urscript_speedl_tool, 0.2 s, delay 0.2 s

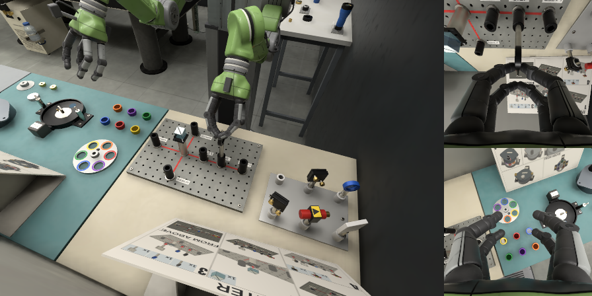R -387 345 540, -39 79 -48, -77 0 64, 50, tips 18 -33 147, 18 33 147, -18 33 147, -18 -33 147. L 2 414 370, -22 77 -61, 94 0 -34, 4, tips 18 9 146, 18 -11 146, -18 -5 145, -18 5 145. Base. Camera 586, 1 79 62, 100 -1 0

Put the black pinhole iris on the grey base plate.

speedl(in_tool([0.000, 0.000, 0.000, 0.00, 0.00, 0.00]), a=5) # right
rq_move(153) # right
set_thumb([0.000, 0.000, 0.000]) # right
set_index([0.000, 0.000, 0.000]) # right
set_middle([0.000, 0.000, 0.000]) # right
set_ring([0.000, 0.000, 0.000]) # right
speedl(in_tool([0.010, 0.001, 0.021, 0.00, 0.00, 0.00]), a=5) # left
rq_move(255) # left
set_thumb([0.000, 0.000, 0.000]) # left
set_index([0.000, 0.000, 0.000]) # left
set_middle([0.000, 0.000, 0.000]) # left
set_ring([0.000, 0.000, 0.000]) # left
set_base([0.000, 0.000, 0.00])
